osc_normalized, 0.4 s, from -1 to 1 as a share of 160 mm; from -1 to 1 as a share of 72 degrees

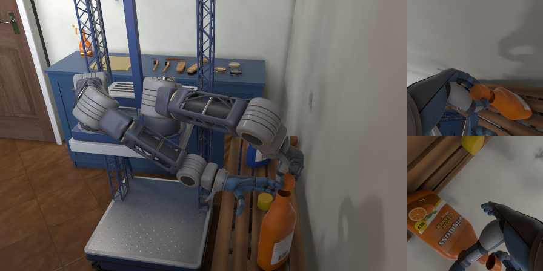R 599 521 154, 70 68 -21, -69 72 0, 81, tips 12 -31 89, 18 110 90, 3 111 91, -11 111 88. L 646 567 286, 0 0 -100, 76 -65 0, 32, tips 13 -17 104, 18 -62 105, 3 -62 105, -11 -56 102. Camera 1254 464 768, -84 -13 -52, -16 99 0

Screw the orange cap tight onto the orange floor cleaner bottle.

[0.172, 0.157, -0.096, 0.000, -0.006, 0.030, -1.00, 0.000, 0.000, 0.000, 0.000, 0.000, 0.000, 0.000, 0.000, 0.000, 0.000, 0.000, 0.000, 0.000, 0.000, 0.000, 0.000, 0.000, 0.000, 0.57, 0.000, 0.000, 0.000, 0.000, 0.000, 0.000, 0.000, 0.000, 0.000, 0.000, 0.000, 0.000]
